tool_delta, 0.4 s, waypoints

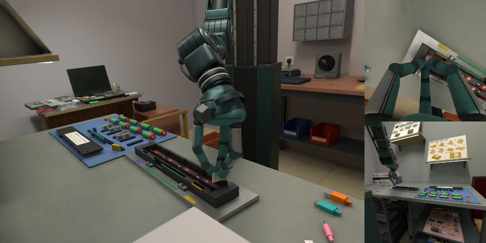R 51 238 452, -8 99 -12, -59 5 81, 2, tips 0 -12 153, 7 4 153, -7 4 152. Base. Camera 1161, -2 29 96, 100 8 0

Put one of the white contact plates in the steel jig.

R501501504500500500498t500507496i497495497m505495497 B500500500
